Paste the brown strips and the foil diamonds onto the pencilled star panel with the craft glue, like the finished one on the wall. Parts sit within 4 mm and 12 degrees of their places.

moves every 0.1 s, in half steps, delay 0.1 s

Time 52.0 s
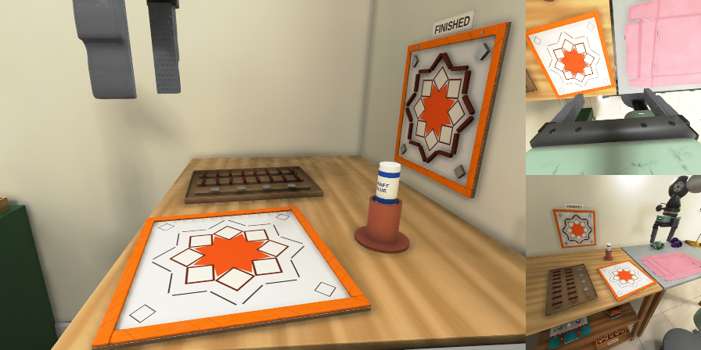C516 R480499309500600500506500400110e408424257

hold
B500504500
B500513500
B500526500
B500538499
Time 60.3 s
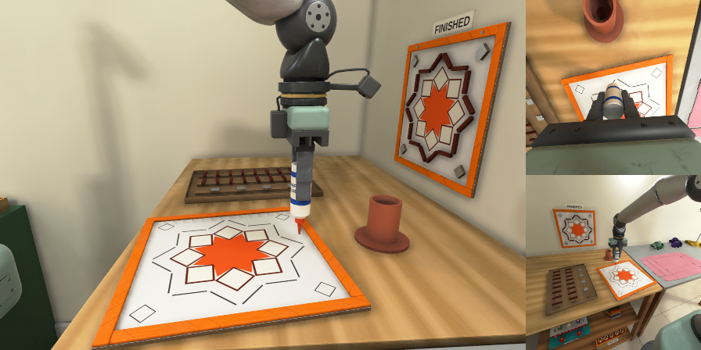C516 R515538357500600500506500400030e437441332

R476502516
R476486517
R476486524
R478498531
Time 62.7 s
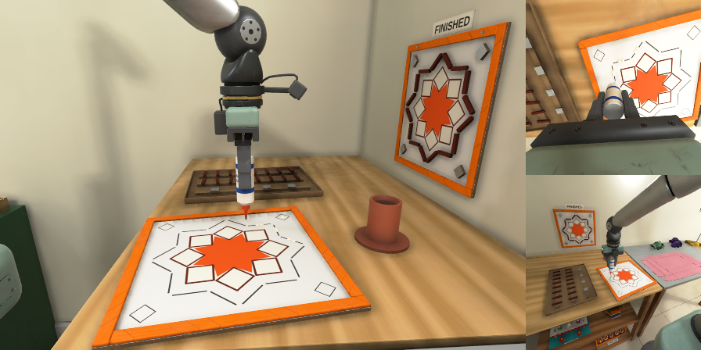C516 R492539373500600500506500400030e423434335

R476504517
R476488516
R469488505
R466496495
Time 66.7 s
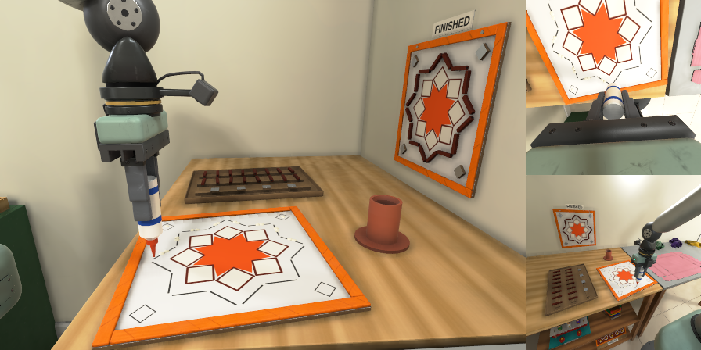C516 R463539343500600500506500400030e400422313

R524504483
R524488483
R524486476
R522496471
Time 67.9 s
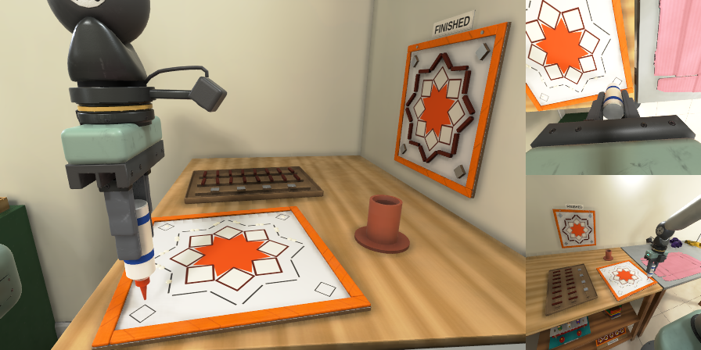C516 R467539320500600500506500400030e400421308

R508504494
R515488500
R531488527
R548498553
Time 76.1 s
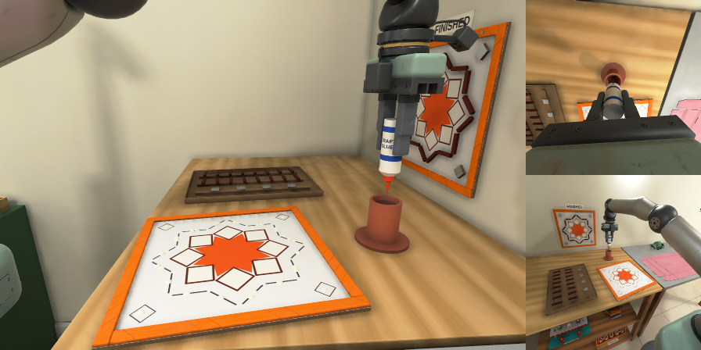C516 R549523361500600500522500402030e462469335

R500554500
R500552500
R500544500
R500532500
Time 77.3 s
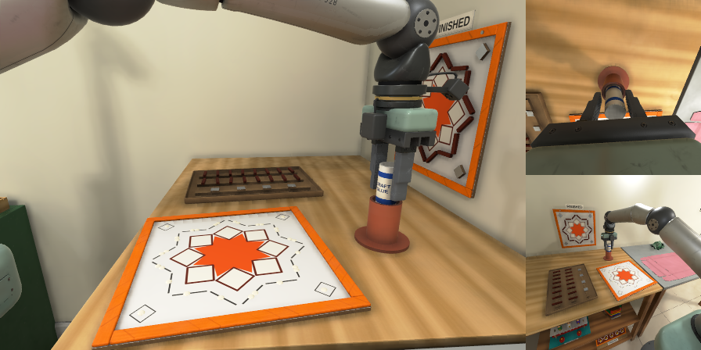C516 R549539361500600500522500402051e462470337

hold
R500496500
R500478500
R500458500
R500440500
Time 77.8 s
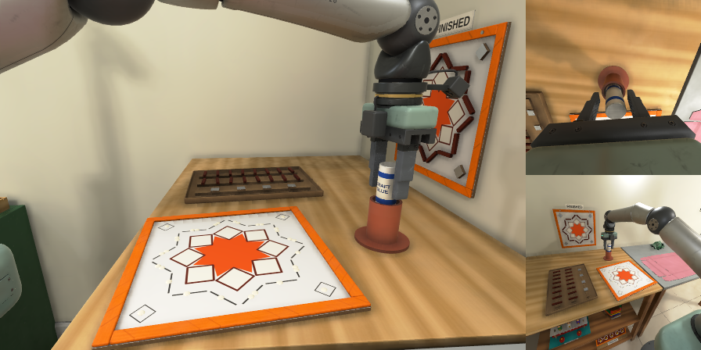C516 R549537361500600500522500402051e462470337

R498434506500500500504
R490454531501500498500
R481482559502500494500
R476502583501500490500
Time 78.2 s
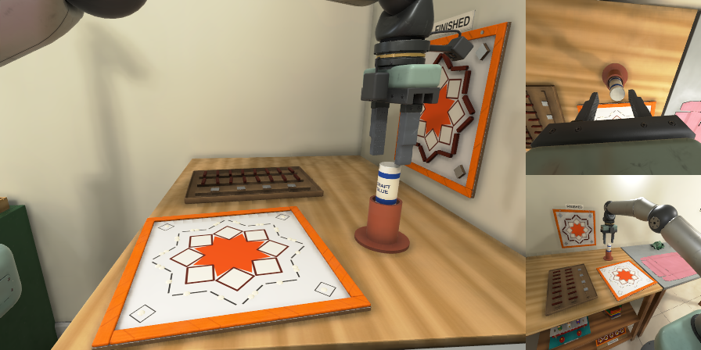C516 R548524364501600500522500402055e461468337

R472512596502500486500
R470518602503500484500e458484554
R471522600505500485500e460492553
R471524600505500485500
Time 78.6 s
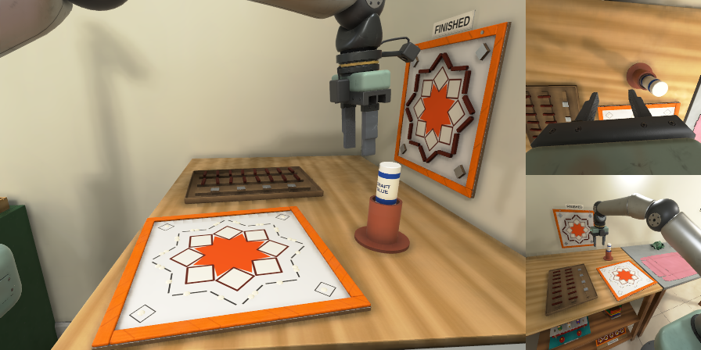C516 R542526384511599502522499402055e453464346

R471524600502500486500
R471526600502500486500
R471530598505500485500
R471530598505500485500
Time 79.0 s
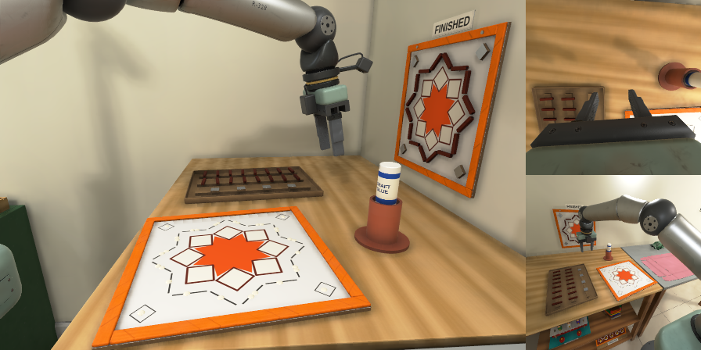C516 R535532406521598504522499402055e446466357

R471532598503500484500
R471532598503500484500
R471532598504500487500
R472538596504500487500
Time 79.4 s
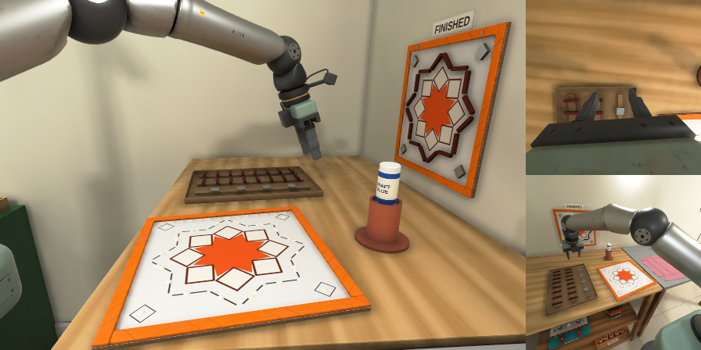C516 R529539428533594507521500402055e440472368

R473540592502500486500
R475534578502500488500
R484530558503500490500
R490522537
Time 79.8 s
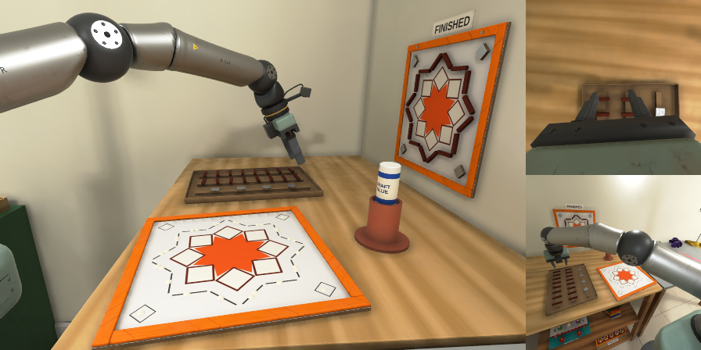C516 R523547448542590508521499402055e436485378

R494516519
R500508506501500498500
R499502502
hold
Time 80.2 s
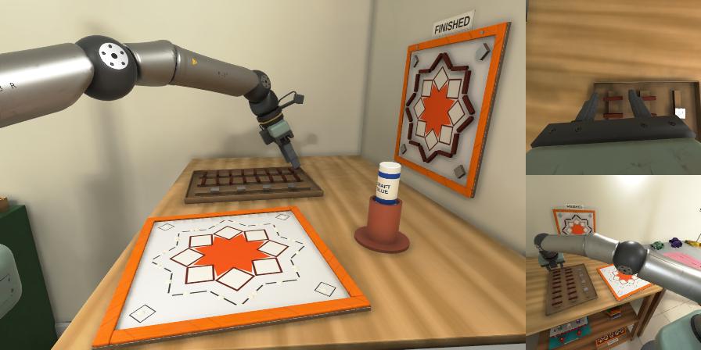C516 R521551453544589509521500402055e436491380

R500500500
hold
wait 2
R500512500500498500500
R499522502
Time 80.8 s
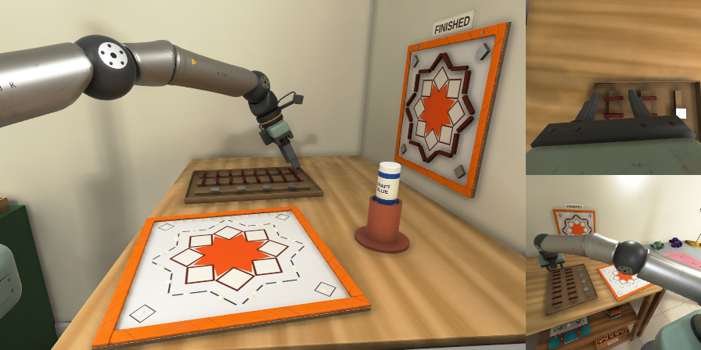C516 R521551453544589509521500402055e436491380

R499520502500498500500
R500510500
hold
hold
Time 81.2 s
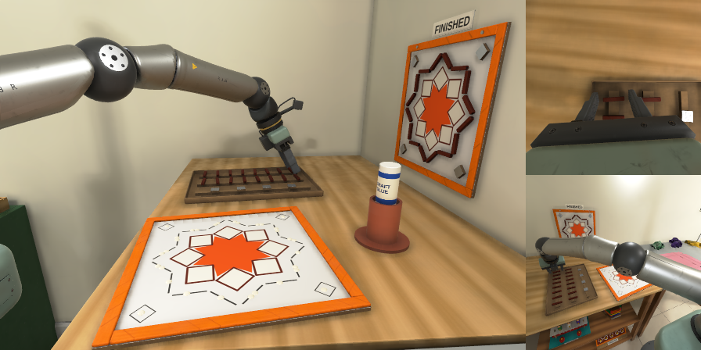C516 R521554453544589510523500403055e436491380

R500498500500500500481
hold
R500500500
hold
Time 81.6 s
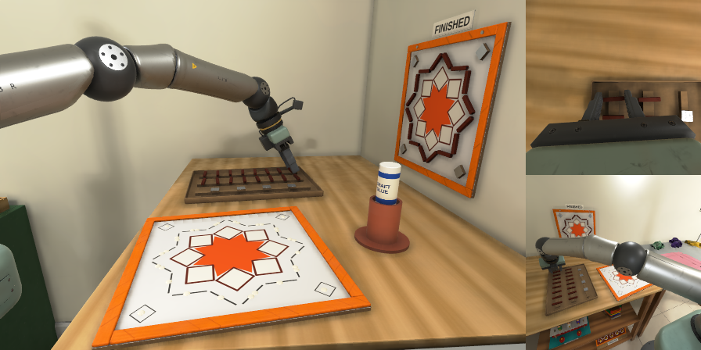C516 R521554453544589510523500403040e435491380

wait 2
R500488500
R499478496
R491472474500494500500
R480476450500488500500
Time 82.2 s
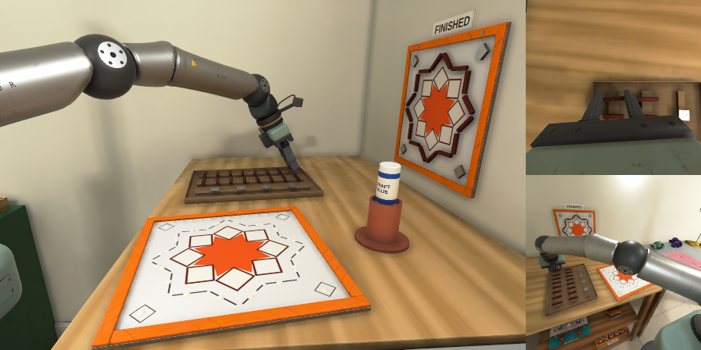C516 R521552453544589510523500403040e435490380

R469476425500482500500
R463486413499476502500
R459490405499474502500
R459496403497474501500
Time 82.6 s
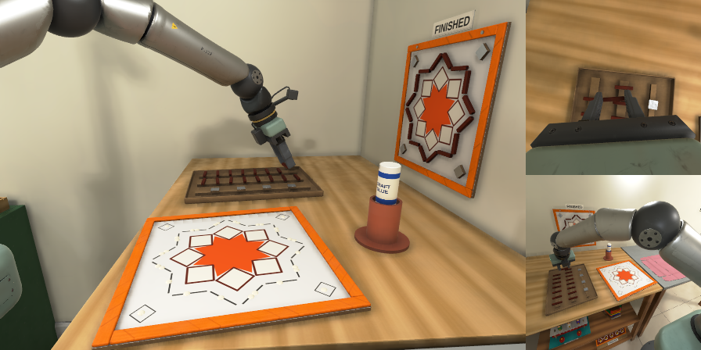C516 R515547438543589517536500407040e427464371

R457500403497474501500
R459502403499474502500
R461502406499472502500
R461502406499472502500
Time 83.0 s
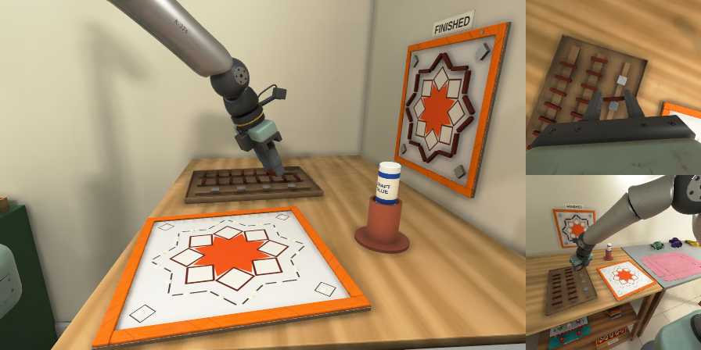C516 R506546417539589525554500416040e425445354

R459504405499472502500
R459506405499472502500
R461510406499474502500
R462514408500474500500
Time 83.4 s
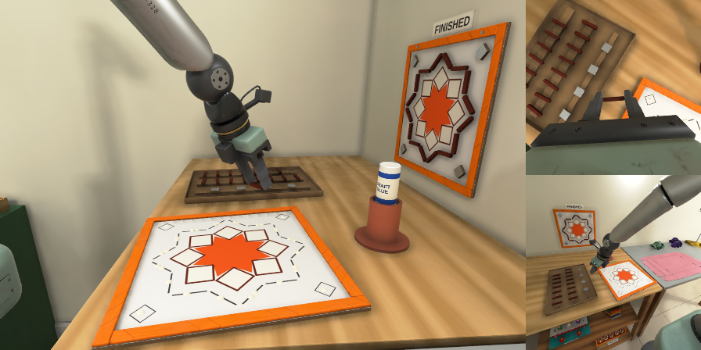C516 R497547396532589533571500430040e427435333

R468516423500478500500
R477516440499484502500
R486516464499490502500
R493514481500496500500
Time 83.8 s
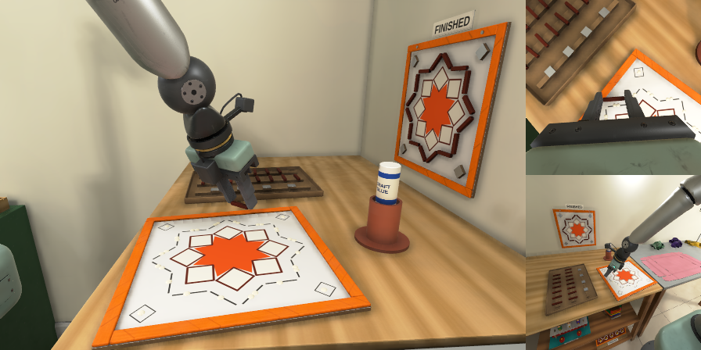C516 R490550379526589537582500442040e429432315

hold
R499502497
hold
hold
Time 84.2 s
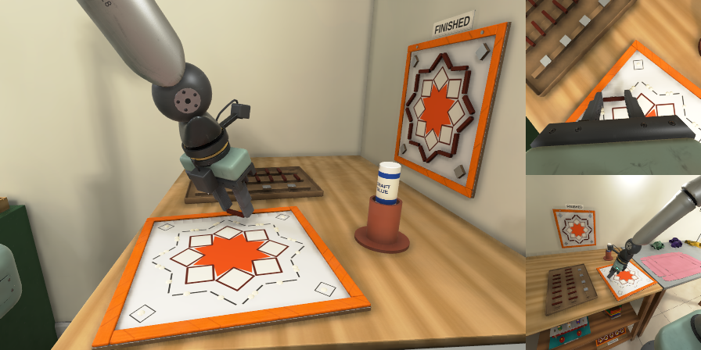C516 R489552376526589538583500444040e430432313

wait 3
R502514501500498500500
R501524503
R501522503
R500512500
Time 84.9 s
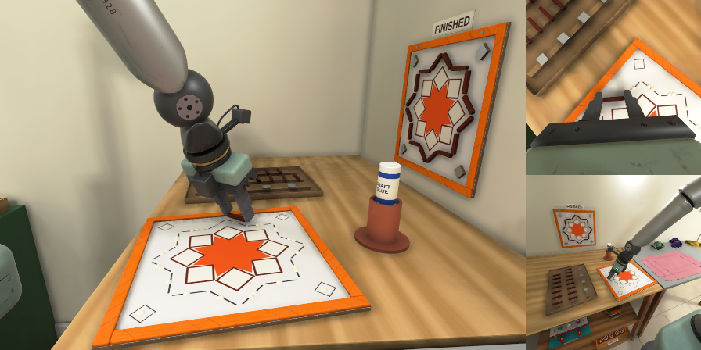C516 R490555377525589538583500444040e433433313

hold
hold
R500500500
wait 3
R500500500500500500510
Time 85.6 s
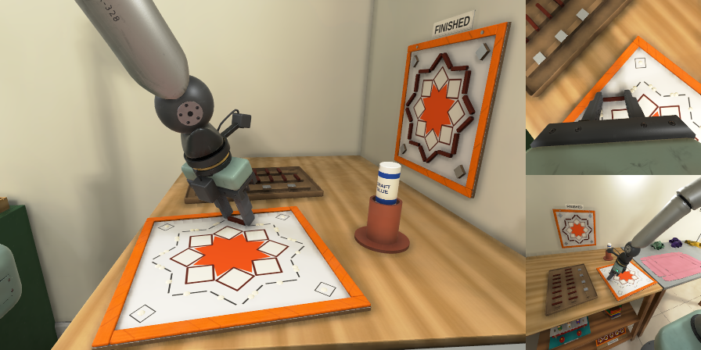C516 R489556377525589538583500444040e434434314

R500500500500500500507
hold
hold
R500496500
R501484498
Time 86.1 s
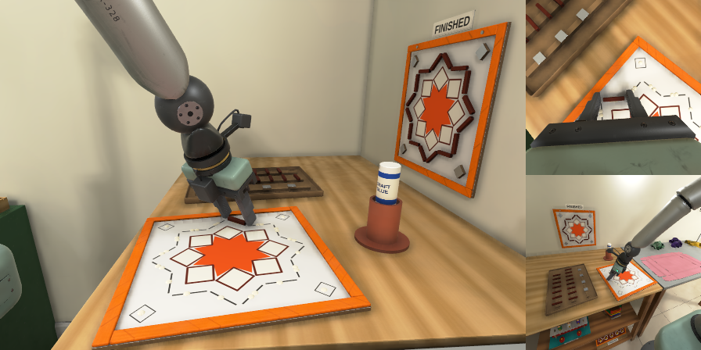C516 R489556377525589538583500444047e434434314

R504476508498498499477
R509472532498494499500
R517476560499488502500
R523480579499480502500
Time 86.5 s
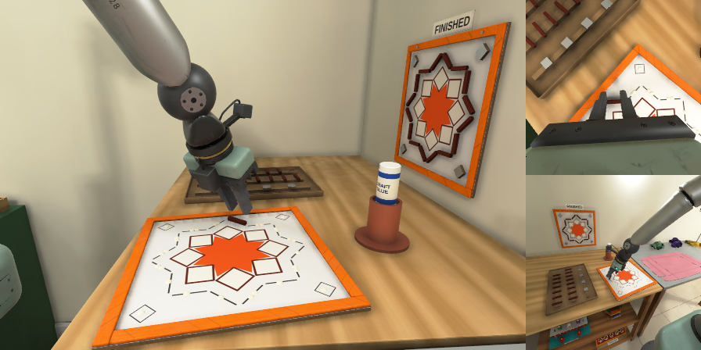C516 R490551380525589538584499446024e431433315

R526484590498476499500
R525488594498474499500
R527492594499474502500
R527494594499474502500
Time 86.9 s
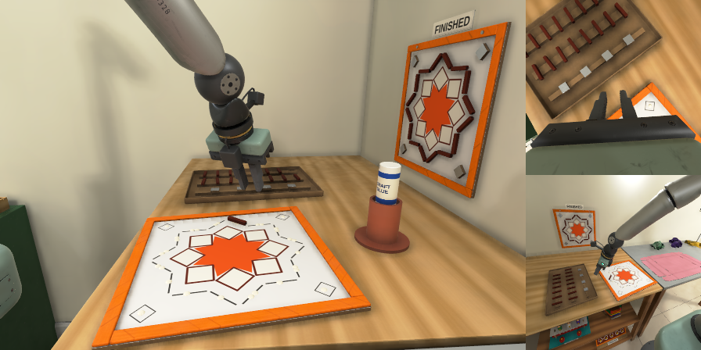C516 R496548399517590540592499462024e438438323

R527494594498472499500
R527496594498472499500
R527500593500472500500
R527502593500472500500
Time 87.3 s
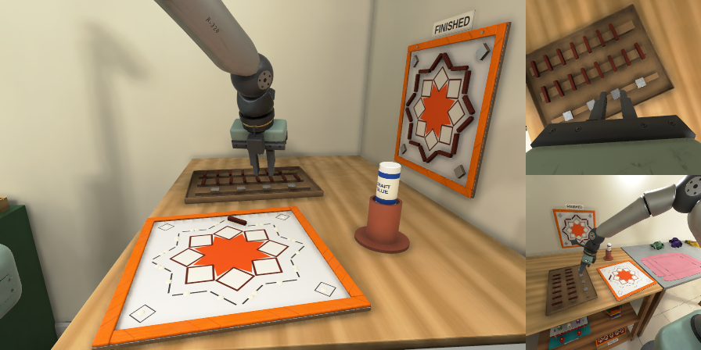C516 R502546420508591541598500482024e448450333

R527504594498474499500
R527506594498474499500
R525510588500476500500
R524512570501480498500
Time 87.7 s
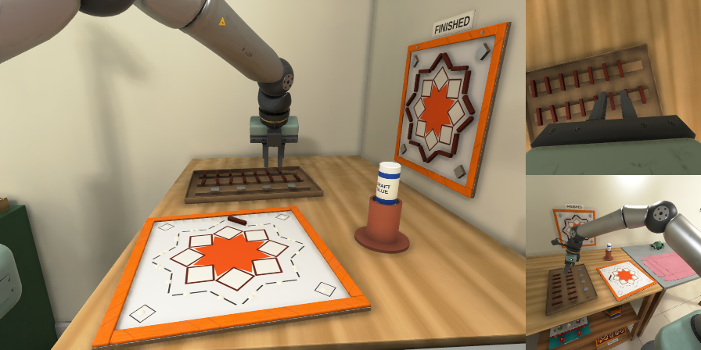C516 R507547440498592540600501503024e455469348

R517512552501486498500
R511512531
R505510516503498499500
hold
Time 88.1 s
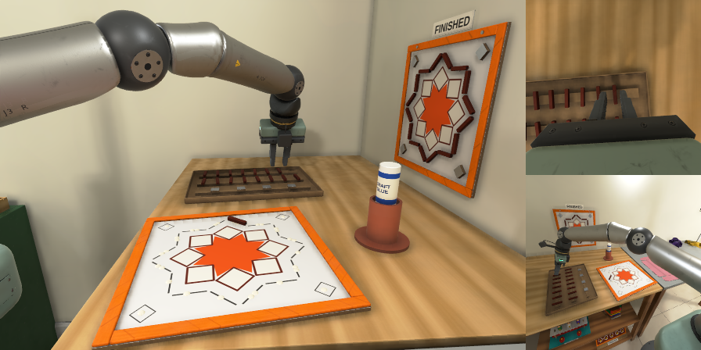C516 R511551452494592539599501514024e456488360

R504500501
R502500501500500500500
hold
hold
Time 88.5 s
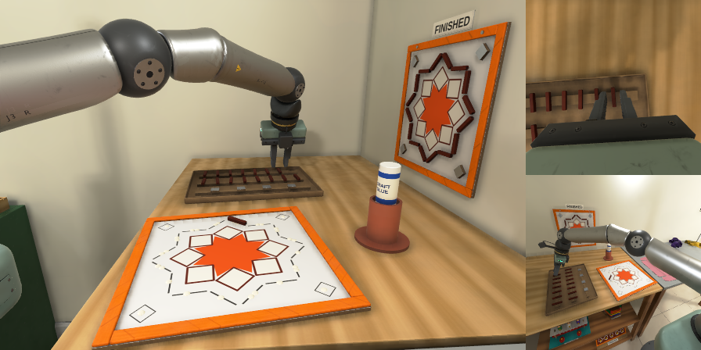C516 R511551453494591540599500515024e456489361

hold
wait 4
R499498502
hold
hold
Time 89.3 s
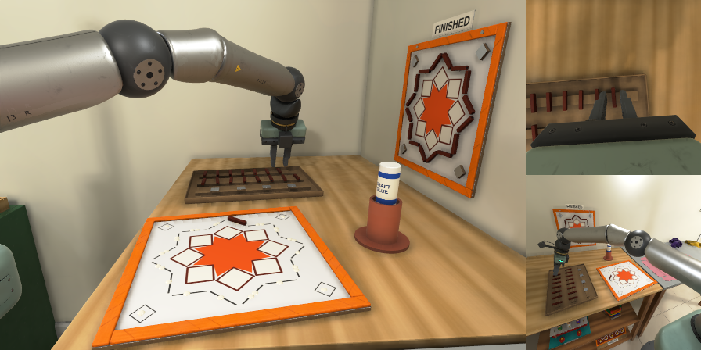C516 R511551453494591540599500515024e456489361

hold
R501514503
R500524506500498500500
R499520504
R497506501
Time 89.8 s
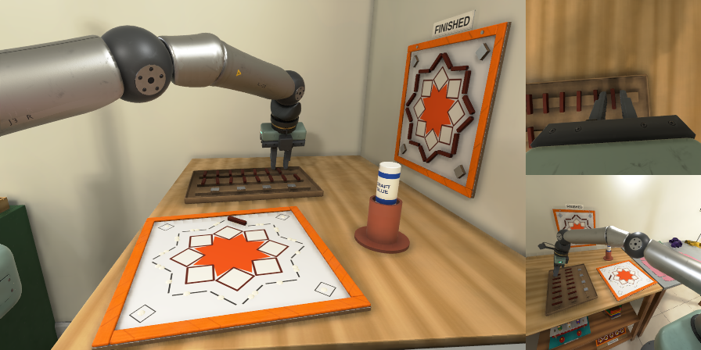C516 R511554454494591540599500515024e456492362

R500500500
hold
R500502500500500500483
hold
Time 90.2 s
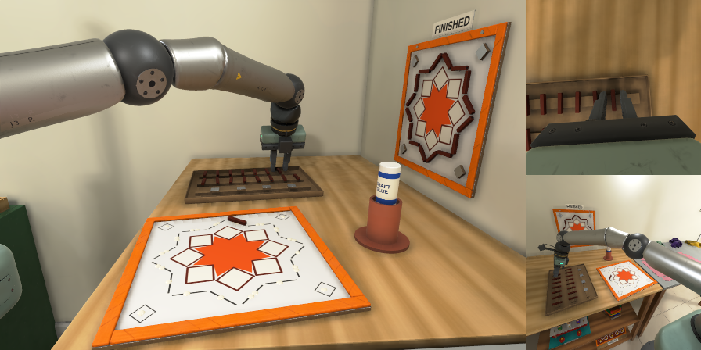C516 R511555454494591540599500516024e457492362

R500500500
hold
hold
R500500500500500500497
R500500500500500500505
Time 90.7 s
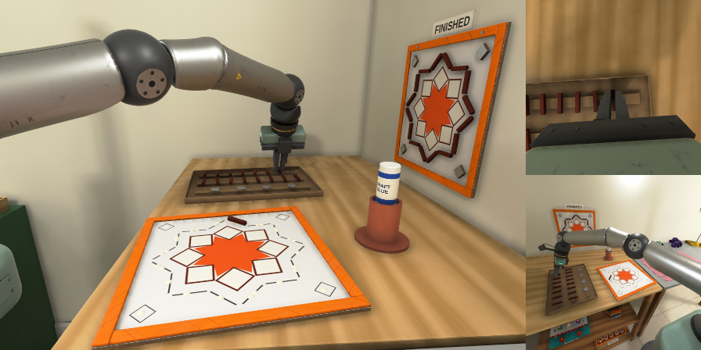C516 R511555454494591540599500516007e457492362

hold
hold
hold
hold
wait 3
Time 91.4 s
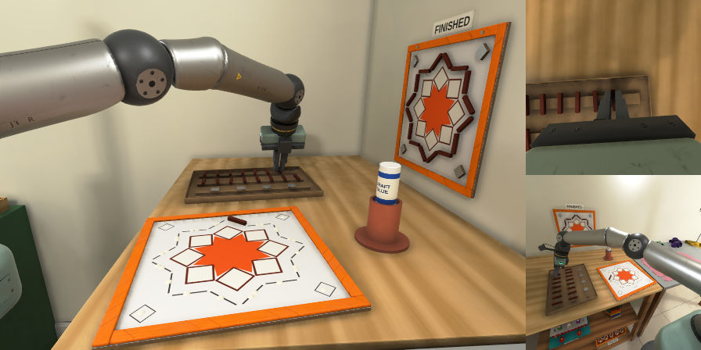C516 R511555454494591540599500516007e457492362

hold
R500488500
R499476496
R491472476500506500500
R480476452500512500500
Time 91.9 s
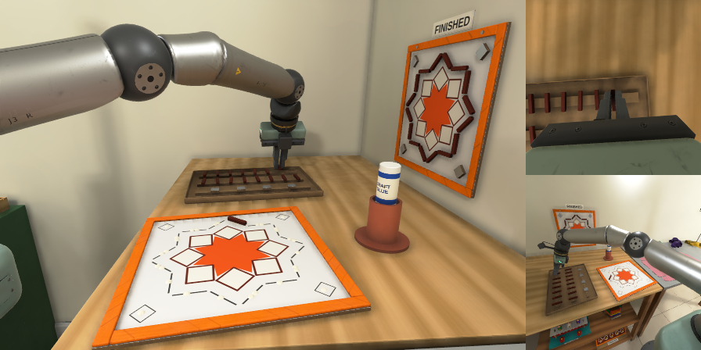C516 R511552453494591540599500515007e456490361

R471478426500518500500
R466484409500522500500
R462490402499526502500
R460496401497526501500
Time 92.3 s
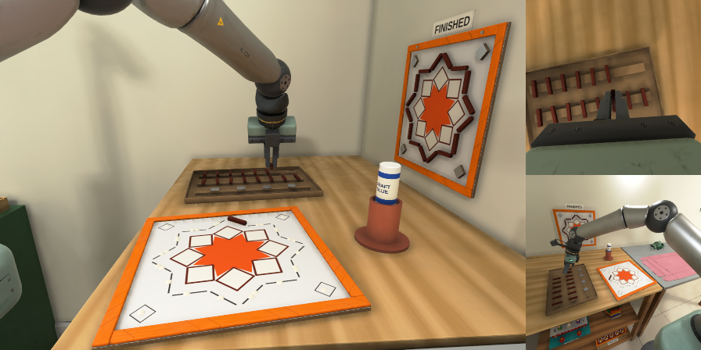C516 R504547436501591541600499500007e454465346

R460500401497526501500
R460500401499526502500
R462500402499526502500
R461502404497528501500
